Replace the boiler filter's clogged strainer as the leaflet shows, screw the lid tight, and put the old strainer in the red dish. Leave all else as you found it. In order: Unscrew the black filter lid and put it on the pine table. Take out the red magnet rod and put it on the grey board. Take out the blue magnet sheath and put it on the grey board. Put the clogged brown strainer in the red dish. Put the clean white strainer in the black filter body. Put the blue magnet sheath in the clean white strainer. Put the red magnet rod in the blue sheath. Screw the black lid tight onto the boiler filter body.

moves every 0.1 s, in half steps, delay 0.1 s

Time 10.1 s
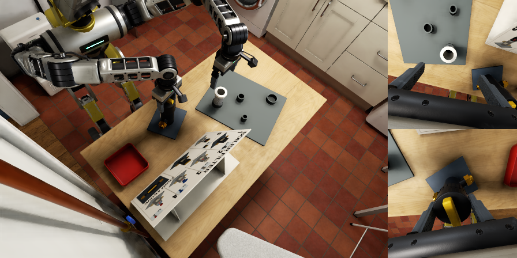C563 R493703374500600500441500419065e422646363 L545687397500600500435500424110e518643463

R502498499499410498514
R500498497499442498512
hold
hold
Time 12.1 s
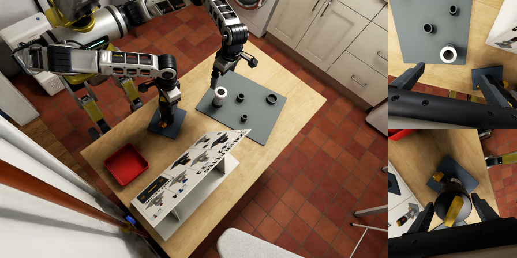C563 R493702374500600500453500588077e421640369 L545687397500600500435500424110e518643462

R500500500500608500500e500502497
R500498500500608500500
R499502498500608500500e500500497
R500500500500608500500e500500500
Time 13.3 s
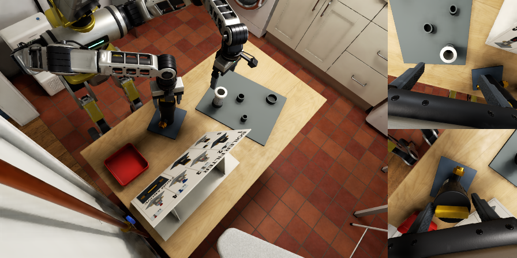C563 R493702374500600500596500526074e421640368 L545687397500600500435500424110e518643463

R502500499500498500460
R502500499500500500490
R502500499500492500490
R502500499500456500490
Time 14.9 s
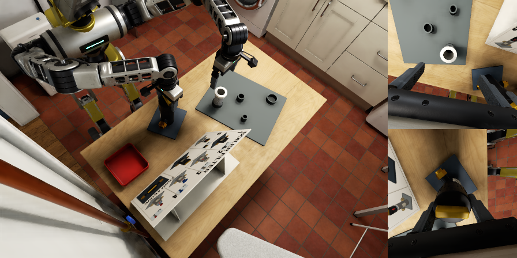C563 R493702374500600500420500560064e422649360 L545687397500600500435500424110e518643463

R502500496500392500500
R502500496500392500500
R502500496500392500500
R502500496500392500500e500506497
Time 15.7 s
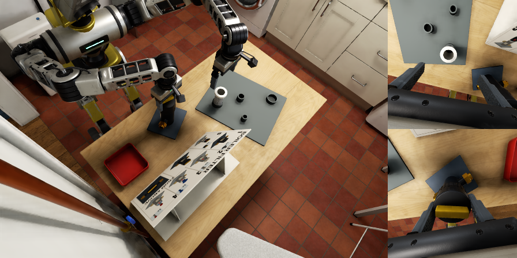C563 R492702374500600500443500418064e423655358 L545687397500600500435500424110e518643463

R503500497500400500514
R503500497500436500513
hold
R501500502500496500500
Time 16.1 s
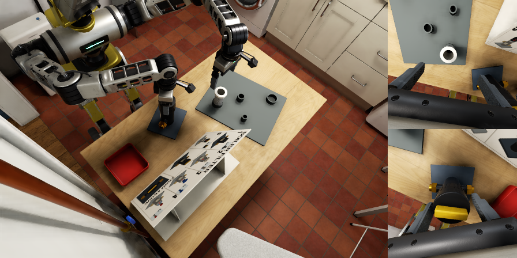C563 R493702374500600500497500400077e423657357 L545687397500600500435500424110e518643463

hold
hold
R498500501500544500500
R498500501500590500500
R500500500500608500500e497484505
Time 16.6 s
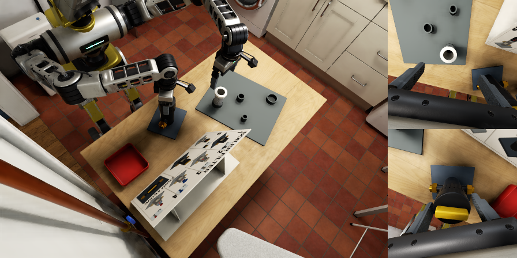C563 R493702374500600500486500401077e423657357 L545687397500600500435500424110e518643463

R502500499500608500500
R500500500502608499500
R500500500502608499500
R500500500500608500500
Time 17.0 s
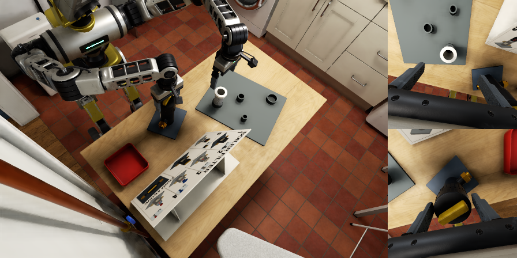C563 R493702374500600500419500441077e423654358 L545687397500600500435500424110e518643463

R500500500500608500500
R500500500500608500500
R500500500500608500500e495482510
R500500500500608500500
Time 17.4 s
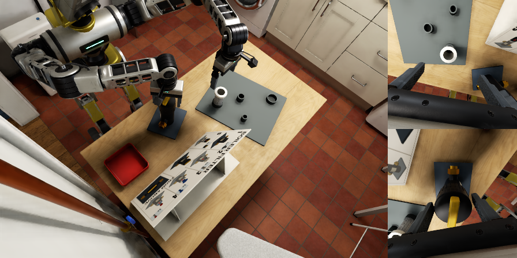C563 R493702374500600500402500517077e422652359 L545687397500600500435500424110e518643463

R500498500500608500500
R500500500500608500500
R500500500500608500500
R500500500500608500500
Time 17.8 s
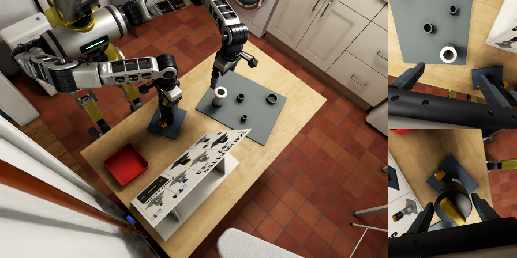C563 R493702374500600500444500583077e422649361 L545687397500600500435500424110e518643463

R500500500500608500500e496480514
R500500500500608500500
R500500500499608498500
R500500500500608500500
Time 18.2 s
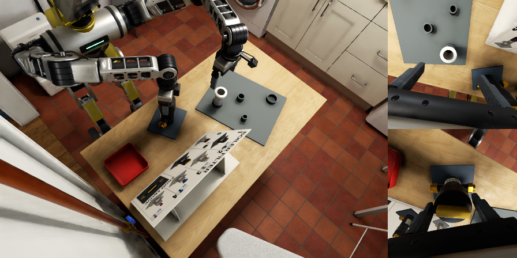C563 R493702374500600500521500598077e422645364 L545687397500600500435500424110e518643463

R500500500500608500500
R500500500500608500500
R500500500500600500500
R500500500500564500500
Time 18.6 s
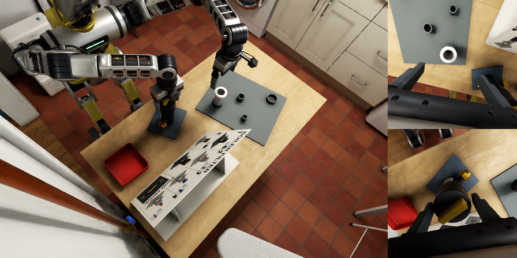C563 R493702374500600500585500553077e421642366 L545687397500600500435500424110e518643463

R500498500500524500500
hold
R500500500500500500460
R500500500500500500460
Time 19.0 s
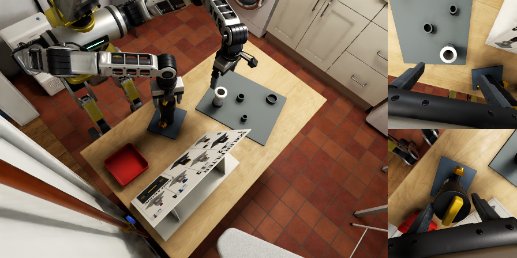C563 R493702374500600500596500527077e421641367 L545687397500600500435500424110e518643463

R500500500500500500460
R501500502500498500490
R500500500500492500490
R500500500500456500490
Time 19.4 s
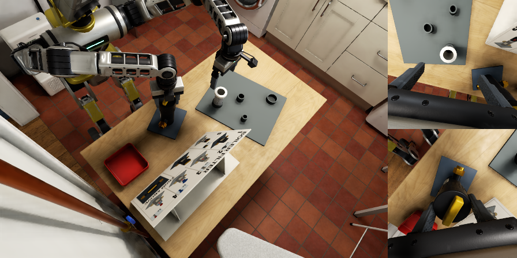C563 R493702374500600500596500527065e421641367 L545687397500600500435500424110e518643463

R500500500500414500500e501508492
R500500500500394500500
R500500500500392500500
R500500500500392500500
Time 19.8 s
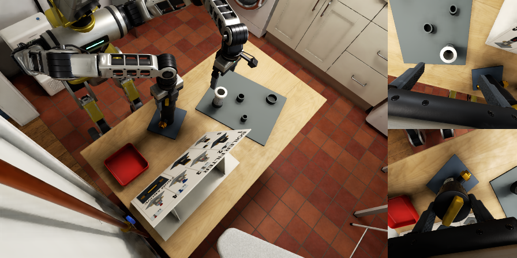C563 R493702374500600500570500571065e421643365 L545687397500600500435500424110e518643463

R500500500500392500500
R499500498500392500500
R499500498500392500500
R499500498500392500500
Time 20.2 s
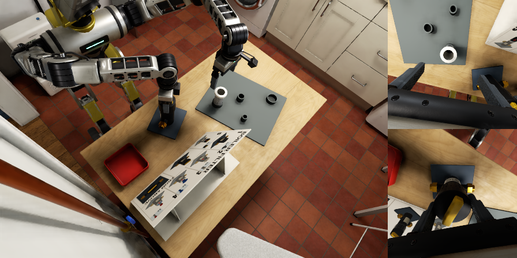C563 R493702374500600500497500600065e422646362 L545687397500600500435500424110e518643463

R500500497500392500500e502510493
R500500497500392500500
R500500497500392500500
R499500496500392500500
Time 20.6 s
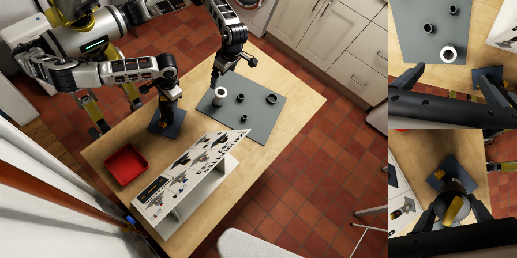C563 R493702374500600500426500567065e422649360 L545687397500600500435500424110e518643463

R500500494500392500500
R502500496500394500500
R502500496500394500500
R502500496500392500500
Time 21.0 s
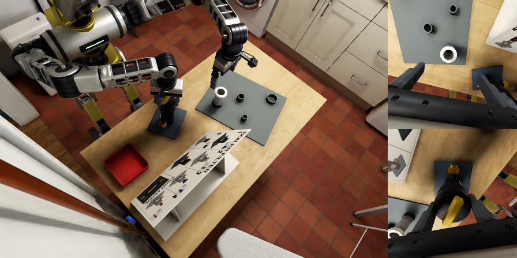C563 R493702375500600500400500494065e423653359 L545687397500600500435500424110e518643463

R502500496500392500500e500506497
R503500495500392500500
R503500495500392500500
R505500496500392500500
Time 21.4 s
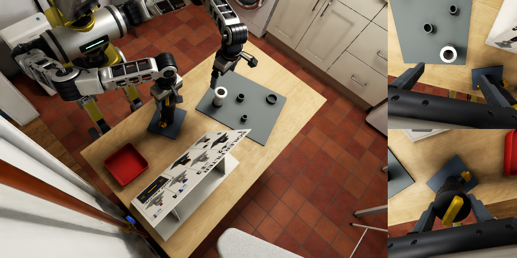C563 R492701374500600500435500424065e423655358 L545687397500600500435500424110e518643463

R503500497500400500514
R503500497500436500512
R502500499500476500500
R501500502
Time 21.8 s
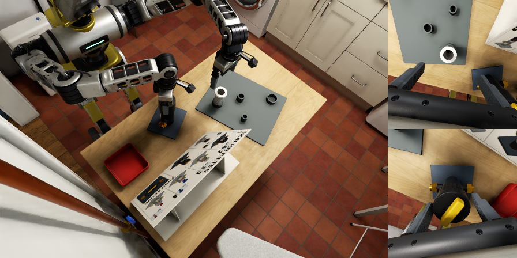C563 R493701374500600500496500400076e423657357 L545687397500600500435500424110e518643463

R501500502500508500500
R500500500500546500500
R500500500500586500500
R500500500500604500500
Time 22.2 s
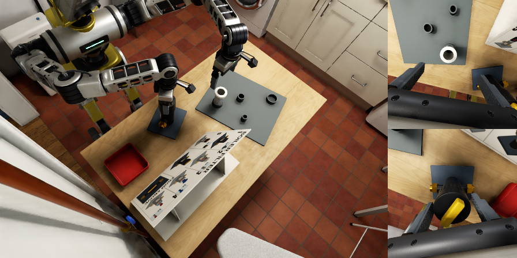C563 R493701374500600500484500401077e424657357 L545687397500600500435500424110e518643463

R500500500500608500500e494484505
R500500500500608500500
R500500500500608500500
R500500500500608500500
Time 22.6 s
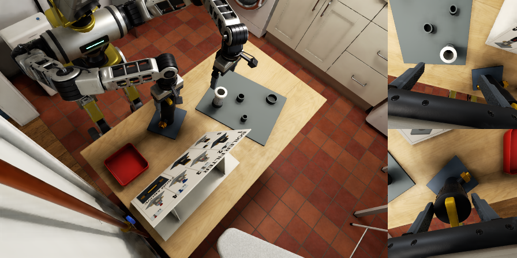C563 R493701374500600500419500441077e423654358 L545687397500600500435500424110e518643463

R500500500500608500500
R500500500500608500500
R500500500500608500500
R500498500499608498500e494480508
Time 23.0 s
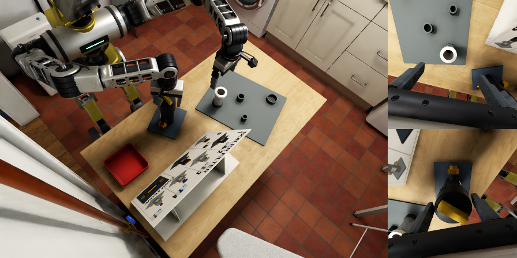C563 R493701374500600500402500517077e423652359 L545687397500600500435500424110e518643463

R500500500499608498500
R498500501500608500500
R500500500500608500500
R500500500500608500500
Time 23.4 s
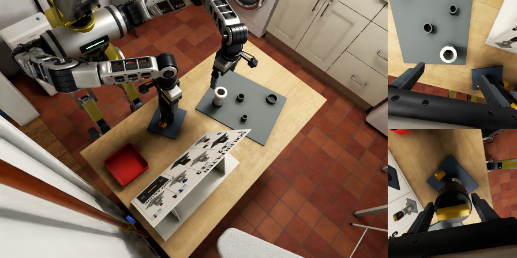C563 R493701374500600500444500583077e422648361 L545687397500600500435500424110e518643463

R500500500500608500500
R500500500500608500500e499482514
R500500500500608500500
R500500500500608500500
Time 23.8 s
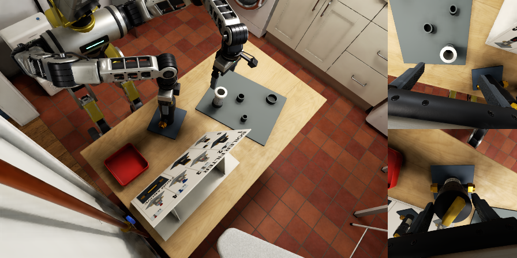C563 R493701374500600500521500598077e422645363 L545687397500600500435500424110e518643463

R500500500500608500500
R500500500500608500500
R500500500500600500500
R500500500500564500500e499486514
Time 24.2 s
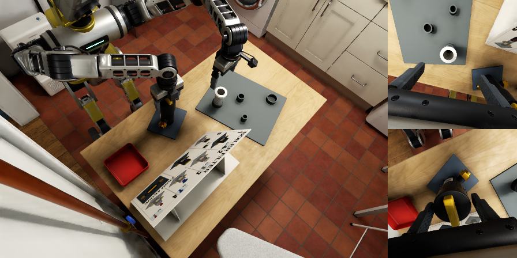C563 R493701374500600500585500553077e421642366 L545687397500600500435500424110e518643463

hold
hold
R500500500500500500500
hold
hold
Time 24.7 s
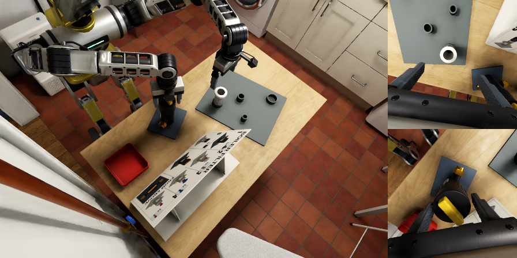C563 R493701374500600500596500527077e421640368 L545687397500600500435500424110e518643463

R500500500500500500460
R500500500500500500460
R500500500500500500460
R501500502500500500490
R500500500500492500490
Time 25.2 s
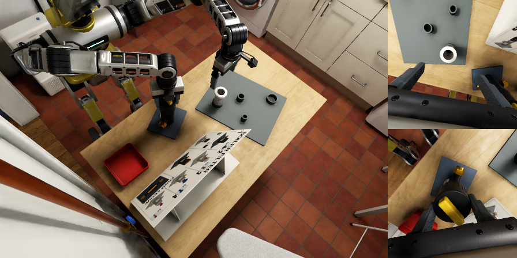C563 R493701374500600500596500527065e421640368 L545687397500600500435500424110e518643463

R501500502500454500490
R501500502500414500500
R500500500500396500500
R500500500500392500500
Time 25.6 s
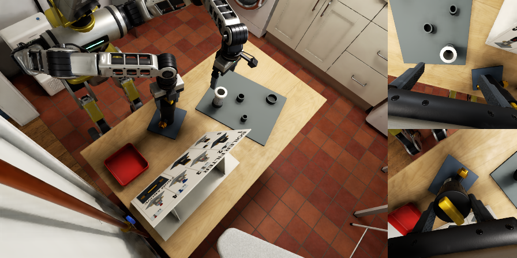C563 R493701374500600500583500556065e421642366 L545687397500600500435500424110e518643463

R500500500500392500500
R500500500500392500500
R499500498500392500500
R499500498500392500500e501510492
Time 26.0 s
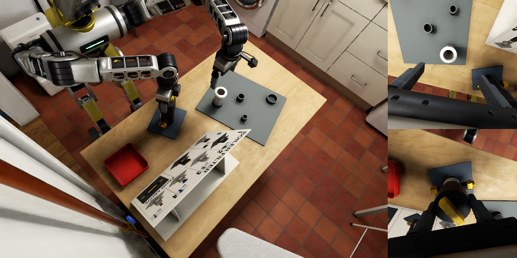C563 R493701374500600500527500596065e422646363 L545687397500600500435500424110e518643463

R499500498500392500500
R500500497500392500500
R500500497500392500500
R500500497500392500500
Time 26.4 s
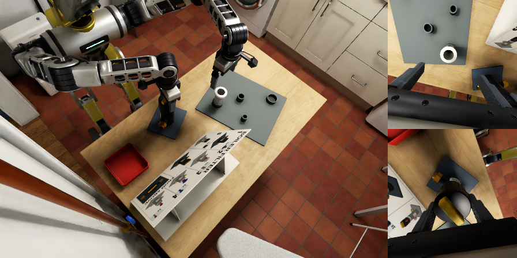C563 R493701374500600500441500581065e422649361 L545687397500600500435500424110e518643463

R499500496500392500500
R500500494500392500500
R500500494500392500500
R502500496500392500500e500508497
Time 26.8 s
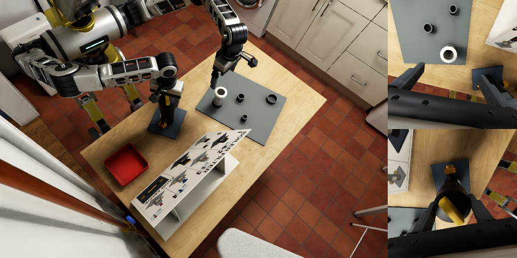C563 R493701375500600500401500514065e422652359 L545687397500600500435500424110e518643463

R502500496500394500500
R502500496500394500500
R503500495500392500500
R503500495500392500500
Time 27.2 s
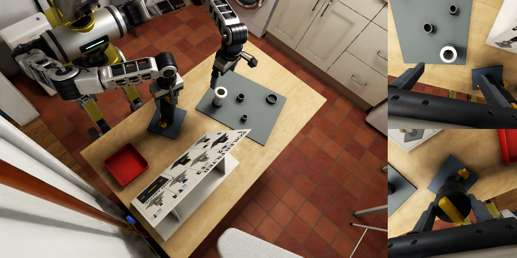C563 R492701375500600500421500439065e423654358 L545687397500600500435500424110e518643463

R505500496500392500500
R503500497500400500514
R503500497500436500512
R502500499500476500500
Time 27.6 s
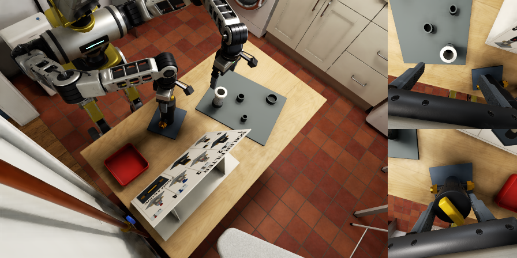C563 R493701374500600500487500401079e423657357 L545687397500600500435500424110e518643463

hold
R501500502500508500500
R501500502500544500500
R500500500500586500500e498486504
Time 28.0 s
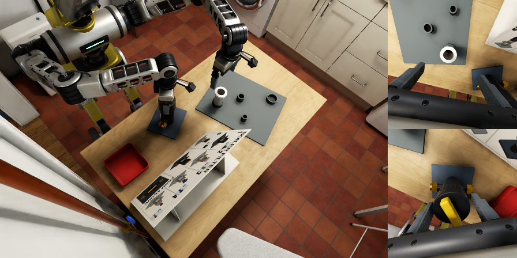C563 R493701374500600500496500400077e424657357 L545687397500600500435500424110e518643463

R500500500500606500500
R499500498500608500500
R500500500500608500500
R500500500500608500500
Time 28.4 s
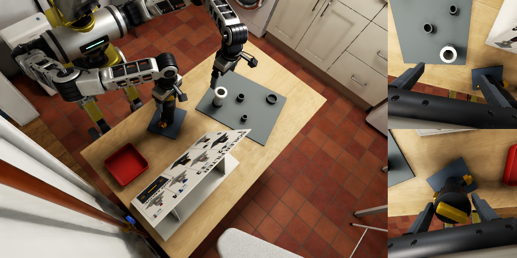C563 R493701374500600500432500426077e423655358 L545687397500600500435500424110e518643463

R500500500500608500500
R500500500500608500500
R500500500500608500500e495482507
R500500500500608500500
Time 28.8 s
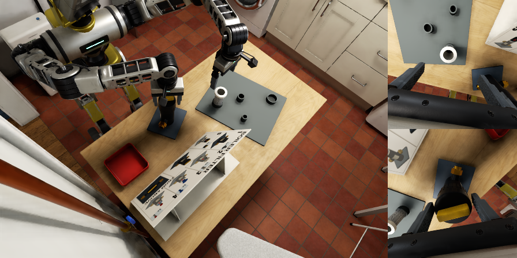C563 R493701374500600500400500497077e423653359 L545687397500600500435500424110e518643463

R500500500500608500500
R500500500500608500500
R500500500500608500500
R500500500499608498500
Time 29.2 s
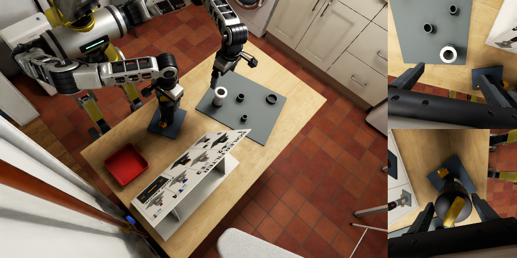C563 R493701374500600500429500570077e422649360 L545687397500600500435500424110e518643463

R500500500499608498500e496480511
R498500501500608500500
R498500501500608500500
R500500500500608500500
